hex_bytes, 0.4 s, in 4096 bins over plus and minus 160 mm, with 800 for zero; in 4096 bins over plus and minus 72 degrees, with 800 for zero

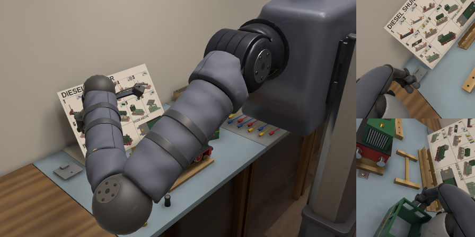R 128 698 1264, 0 100 0, -93 0 -38, 63, tips 15 7 124, 23 85 126, 6 85 125, -10 41 57, -22 41 52. L -212 512 809, 0 100 0, 48 0 -88, 60, tips 15 -9 124, 24 -84 125, 6 -84 125, -10 -40 66, -21 -39 60. Base. Camera 774, 0 48 88, 100 0 0

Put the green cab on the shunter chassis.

82082B6AE8008007F97FC8008008008008008008008008008008008008008008008008008008008008005FB800800800800800800800800800800800800800800800800800800
